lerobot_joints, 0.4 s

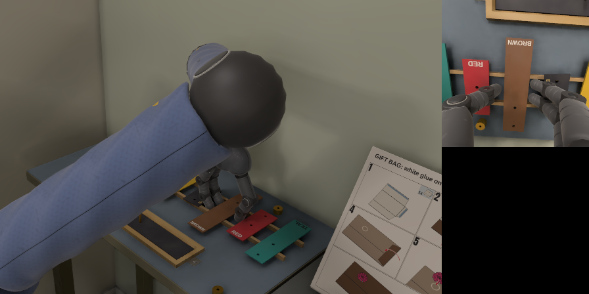R joints 135 27 -121 113 -68 33 66, 679 -101 23, 0 0 -100, -27 96 -1, 55, tips 0 -39 177, 15 38 178, -15 38 178. Torso joints 386. Base. Camera 90 -1007 775, 46 74 -48, 86 -51 4
{"j1.pos": 135.4, "j2.pos": 26.8, "j3.pos": -120.8, "j4.pos": 113.0, "j5.pos": -67.5, "j6.pos": 33.1, "j7.pos": 66.3, "grip.pos": 36, "thumb_x.pos": 0.0, "thumb_y.pos": -39.4, "thumb_z.pos": 176.6, "index_x.pos": 15.2, "index_y.pos": 38.4, "index_z.pos": 178.1, "middle_x.pos": -15.2, "middle_y.pos": 38.0, "middle_z.pos": 178.1, "t1.pos": 385.9, "forward.pos": 0.0, "left.pos": 0.0, "turn_left.pos": 0.0}

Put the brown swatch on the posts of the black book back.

{"j1.pos": 135.6, "j2.pos": 26.5, "j3.pos": -120.8, "j4.pos": 112.7, "j5.pos": -67.9, "j6.pos": 33.4, "j7.pos": 66.1, "grip.pos": 36, "thumb_x.pos": 0.0, "thumb_y.pos": -39.3, "thumb_z.pos": 176.9, "index_x.pos": 15.2, "index_y.pos": 38.3, "index_z.pos": 178.2, "middle_x.pos": -15.2, "middle_y.pos": 38.3, "middle_z.pos": 178.2, "t1.pos": 385.9, "forward.pos": 0.0, "left.pos": 0.0, "turn_left.pos": 0.0}
